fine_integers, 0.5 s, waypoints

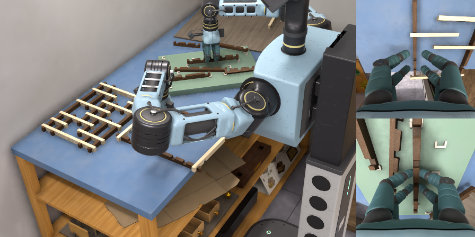R 527 -332 854, 0 0 -100, 67 -74 0, 6, tips 19 -10 130, 19 12 131, -19 12 131, -19 -11 131. L 383 211 921, 8 -5 -100, -1 -100 5, 22, tips 19 19 131, 19 -19 131, -19 -19 131, -19 19 131. Base. Camera -421 1205 1911, 48 -64 -60, -83 -56 -6
52659,-33186,85449,-29277,-11367,-48,607,1856,-998,13048,1857,1229,13059,-1857,1163,13097,-1857,-1079,13069,38321,21051,92139,30876,-110,1309,2219,1857,1934,13058,1857,-1905,13129,-1857,-1913,13118,-1857,1936,13126,0,0,0

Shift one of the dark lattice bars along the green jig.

52643,-33234,84125,-29205,-11546,-45,0,1856,102,12548,1857,-640,12113,-1857,-807,12143,-1857,781,12132,38333,21035,92140,30866,-110,1308,2241,1857,2019,13064,1857,-1887,13130,-1857,-1901,13123,-1857,1924,13119,2,9,-1
